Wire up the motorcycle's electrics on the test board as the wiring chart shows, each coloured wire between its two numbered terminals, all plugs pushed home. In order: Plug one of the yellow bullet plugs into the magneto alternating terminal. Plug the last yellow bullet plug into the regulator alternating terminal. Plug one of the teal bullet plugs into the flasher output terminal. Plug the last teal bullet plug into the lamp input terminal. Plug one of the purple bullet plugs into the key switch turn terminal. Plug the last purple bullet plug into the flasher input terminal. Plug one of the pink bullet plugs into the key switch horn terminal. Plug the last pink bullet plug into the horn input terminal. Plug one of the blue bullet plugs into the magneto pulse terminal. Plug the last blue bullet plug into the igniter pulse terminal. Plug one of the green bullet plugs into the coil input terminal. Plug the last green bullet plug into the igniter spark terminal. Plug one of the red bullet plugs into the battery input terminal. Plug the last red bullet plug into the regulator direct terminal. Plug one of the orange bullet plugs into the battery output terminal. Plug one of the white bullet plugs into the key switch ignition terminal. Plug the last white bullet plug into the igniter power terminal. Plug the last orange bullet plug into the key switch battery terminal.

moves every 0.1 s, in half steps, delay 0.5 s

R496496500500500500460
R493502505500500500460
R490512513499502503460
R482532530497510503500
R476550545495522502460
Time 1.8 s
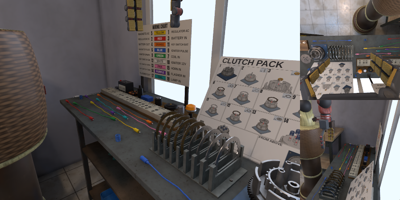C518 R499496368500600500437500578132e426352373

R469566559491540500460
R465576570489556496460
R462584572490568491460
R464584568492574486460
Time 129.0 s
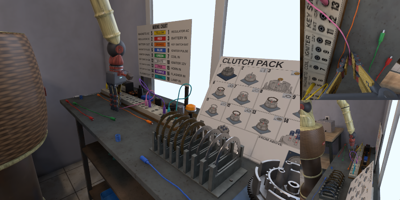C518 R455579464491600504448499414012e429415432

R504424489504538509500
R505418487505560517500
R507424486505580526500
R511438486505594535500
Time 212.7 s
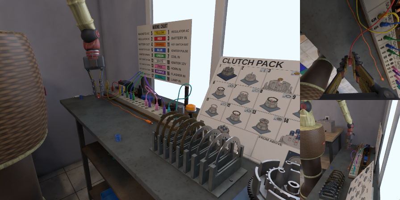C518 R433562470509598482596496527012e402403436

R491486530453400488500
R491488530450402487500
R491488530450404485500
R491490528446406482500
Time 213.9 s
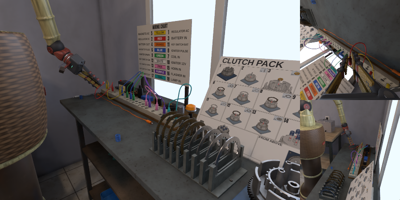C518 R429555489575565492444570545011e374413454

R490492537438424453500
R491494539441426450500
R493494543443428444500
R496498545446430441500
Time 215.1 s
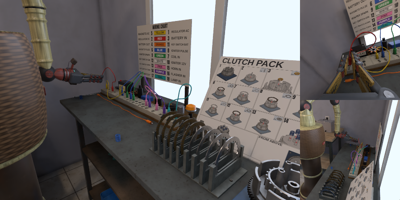C518 R423554517568522570565526429011e376434461

Re505508496
hold
hold
hold
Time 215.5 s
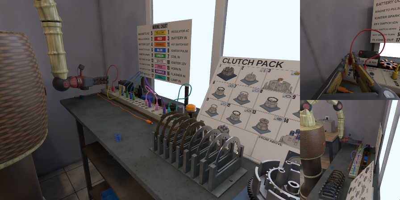C518 R428560531556513582582500443011e386447463

hold
R503500497
R502504495
R502510495
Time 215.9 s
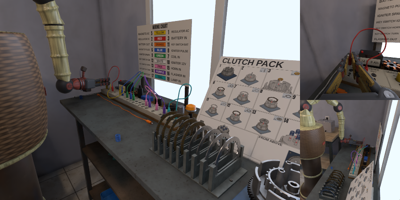C518 R429562532556513582583499444011e388449463

R500512496
R500512496
R501508497
R501508497
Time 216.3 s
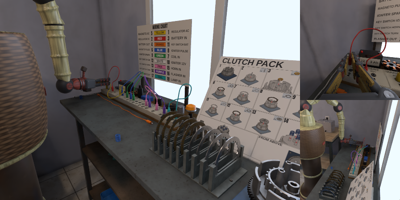C518 R429563532556513582583499444011e388449463

R498508496
R498510495
R499512492
R499516492
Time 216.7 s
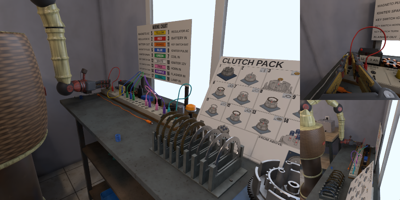C518 R430565532556513582583499444011e388453463

R499518492
R499516492
R499516492
hold
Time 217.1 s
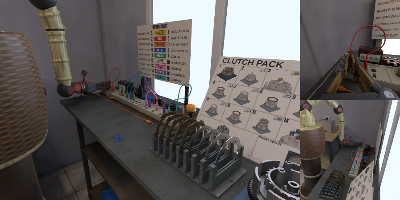C518 R430567532556512582583499444011e388455463

hold
R501504493
R500500496
R500498496
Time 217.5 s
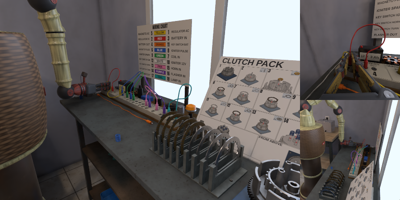C518 R429569532556511582583500444011e388458463

hold
hold
R498496496500500500500
hold
hold
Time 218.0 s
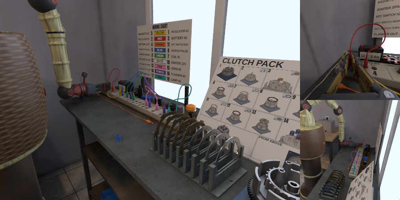C518 R429569532556512582583500444011e388457463

hold
R500496496500500500510
R500496496500500500505
hold
hold
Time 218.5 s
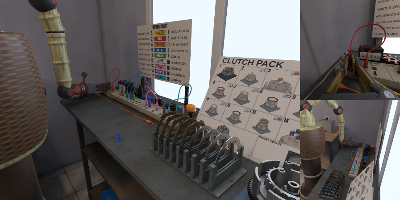C518 R429569532556512582583499444011e388457463

hold
R500494500
R498494495
R490494483499500503500
R480490465498502501500
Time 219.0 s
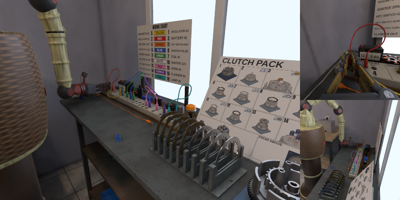C518 R429569532556512582583499444016e388457463

R467478449493508499500
R459472437485516496504
R457462438478530494500
R463464442472544497500
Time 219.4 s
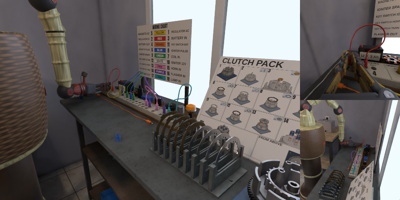C518 R429569531556512582583499444016e388457463

R473464457469558503500
R483468470470568516500
R490470483477574528500
R493472490486574539500
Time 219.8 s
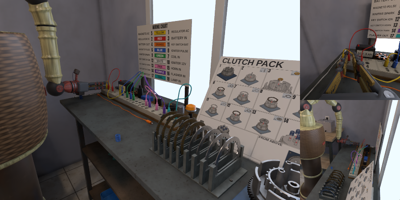C518 R423565521562518577578494438016e381450463

R497474497496572550500
R499476507505570557500
R502480514511570561500
R502486519517566563500
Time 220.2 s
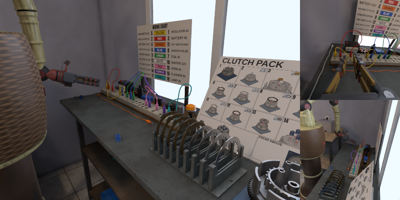C518 R418559513584534542549482415020e362434465

R504490524522564565500
R504494524526562565500
R505500526532562562500
R504510524536562561500
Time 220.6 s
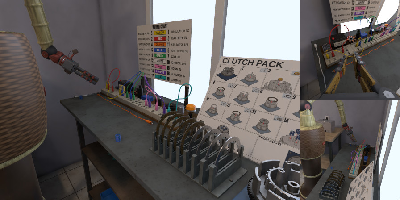C518 R417555513578563500508490401020e364417468

R503524521536562556500
R504536520535560550500
R505546515530550537500
R506546513522536525500
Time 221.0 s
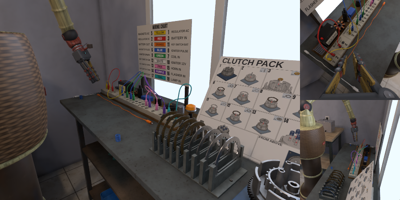C518 R418554518540591486466500406020e380405469

R502540505514520516500
R503528501508510508500
R502512499503504503500
hold
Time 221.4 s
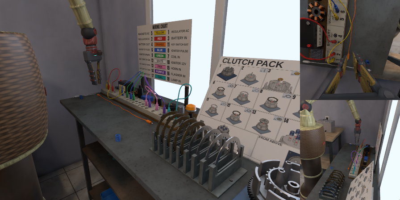C518 R418561522502600500430501429020e397403466

hold
hold
hold
R500508500
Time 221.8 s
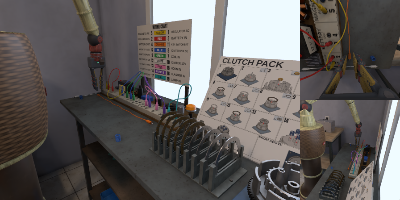C518 R419568524493599508421500439020e404409466

R500518500
R500532500
R500538500501502497500
R499538498
R499528498
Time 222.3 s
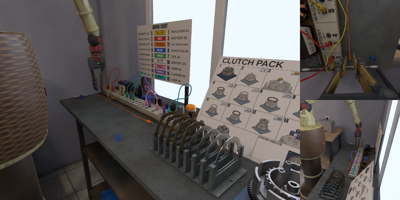C518 R419568524493599508421499439020e404410466

R499514498
R498506496
hold
R498500496500500500480
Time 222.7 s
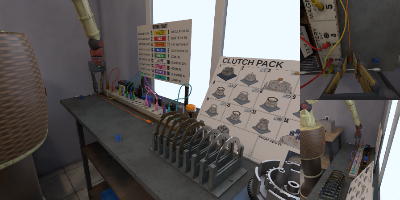C518 R419575524493599508420499440020e405415468

hold
hold
hold
hold
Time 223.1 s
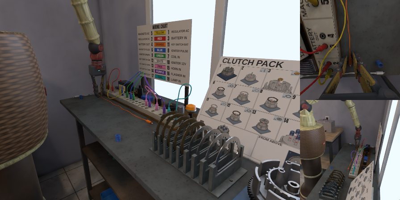C518 R419579525494599508420500440020e405419469

hold
R501500497
hold
hold
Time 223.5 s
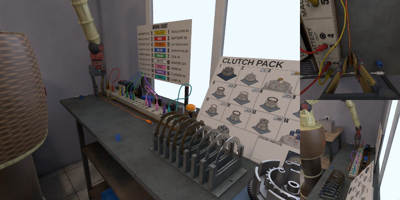C518 R419579525494600508420500440020e405419469

hold
R500484496
R499468494499496498500
R495442489492486492500
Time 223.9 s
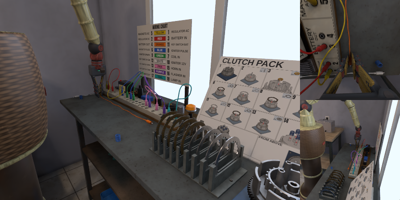C518 R418579524494599508420500440011e405419469

R491428480485474487500
R486422473474460476500
R485430465465450465500
R489442465461444452500
R492456462460440443500
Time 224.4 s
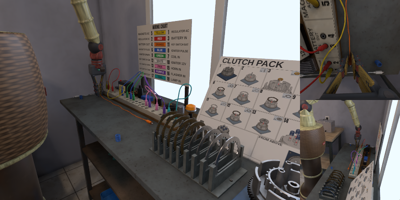C518 R419577524494599508420500439011e404417469

R496468460464440437500
R500472461468440433500
R507476462475440432500
R516478467479440433500
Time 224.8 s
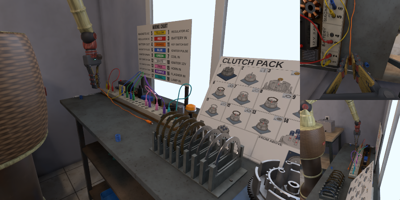C518 R416563520508599493439500421011e395406468

R528480475488440433500
R538484483496438436500
R545490493505436443500
R550496504515434450500
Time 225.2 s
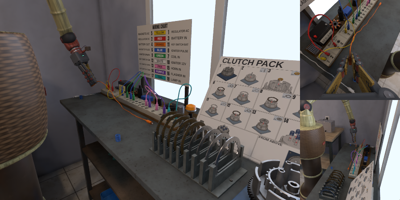C518 R415557512552584482475495403011e376408471

R557506516524436461500
R561518524529442472500
R560530528530454483500
R555534530525468491500
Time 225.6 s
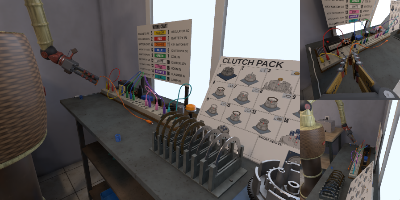C518 R421553507586551504512487402011e364418469

R542530525516482497500
R527522517
R511512506e514524492
hold
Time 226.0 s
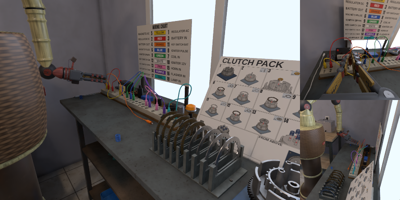C518 R432554510586523546549491413011e372434467

hold
hold
hold
R501498497502500499500
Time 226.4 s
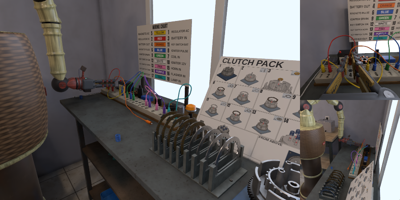C518 R441561516579514560561499421011e385447466

hold
hold
hold
hold
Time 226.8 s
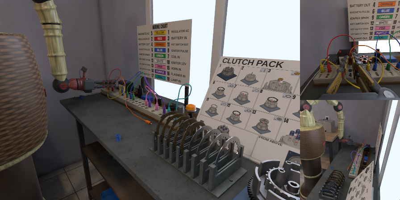C518 R441562516579514560561499421011e385448465

hold
R498500496
R497506497
R497512497
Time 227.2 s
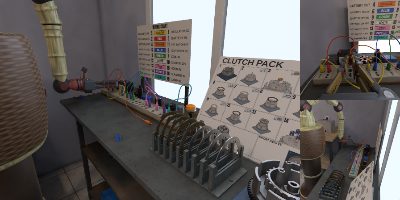C518 R442562516579513560561500421011e385449465

R497512497
R499510498
R499508498
R501508497
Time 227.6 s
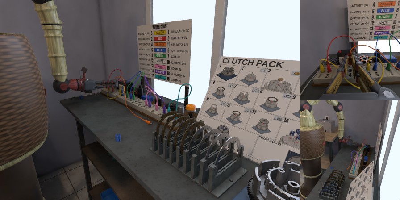C518 R442562516579513560561500421011e385449465

R498508496
R500510496
R499514494
R499516492
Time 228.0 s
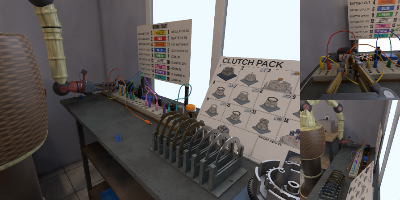C518 R441565516579513560561500421011e385452465

R499518492
R499518492
R499514492
hold
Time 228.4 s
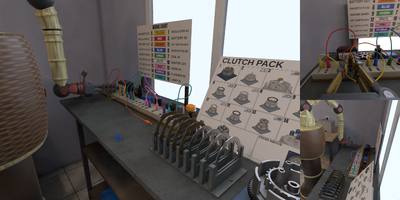C518 R441567516579512560561500421011e385455465

R499510494
R499506494
R500502496
hold
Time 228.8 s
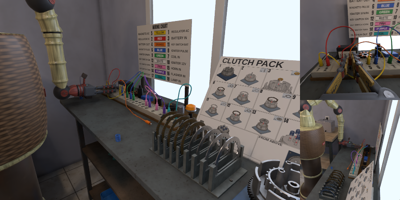C518 R441569516579511561561500421011e385457465

R500500496
hold
hold
R498496496500500500500
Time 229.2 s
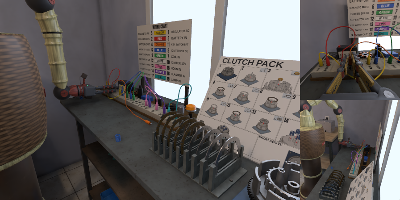C518 R441569516579511561561500421011e385457465

hold
hold
hold
R500496496500500500510
R500496496500500500505
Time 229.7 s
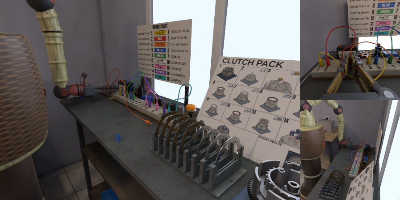C518 R441569516579512560561500421011e385456465

hold
hold
R496496495
R484494488499500503500
R467490475496500502500
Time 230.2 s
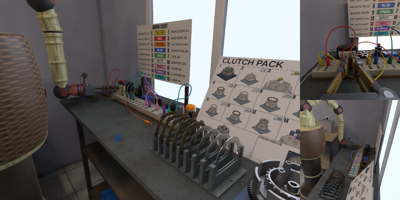C518 R441569516579512560561499421011e385456465

R446478461490502498500
R429468453479506492504
R418458453463514486500
R422454462448524486500
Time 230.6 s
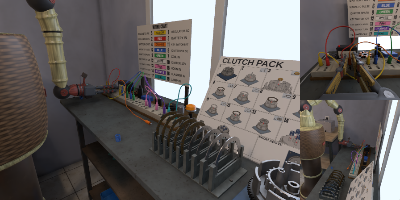C518 R441569516579512560561499421016e385456465

R430458480435536491500
R441464495432542504500
R445470509436546524500
R448476516446546541500
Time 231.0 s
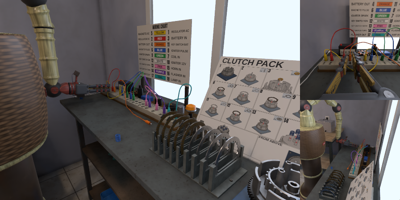C518 R431566509580516558560492420016e375450465

R448478525457542556500
R450486526466536567500
R450486531477530576500
R452490534485522581500
